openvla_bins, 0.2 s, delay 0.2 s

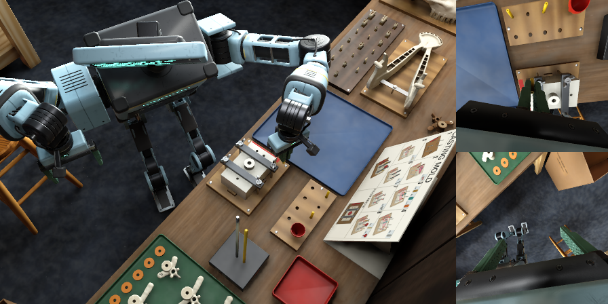R -399 45 1057, 1 52 85, -89 39 -22, 110. L 172 13 1207, 2 52 85, -87 44 -25, 7. Base. Camera 1201, -1 -52 -85

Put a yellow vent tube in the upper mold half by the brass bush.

128 128 128 128 128 128 255 114 123 146 127 118 112 0 128 128 128
